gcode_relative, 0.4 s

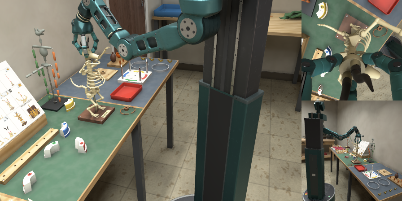R 181 -584 1124, 0 0 -100, -47 88 0, 40, tips 0 -26 152, 24 14 152, -27 15 152. Base. Camera 762 598 1592, -54 -68 -50, -76 64 -4

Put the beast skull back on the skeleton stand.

G91 G1 X-0.1 Y-0.1 Z-3.2 A0.0 B0.0 C0.0 S43.5
M100 (thumb) 0.0 -13.8 4.6
M100 (index) 16.0 7.5 6.4
M100 (middle) -16.1 8.6 6.0
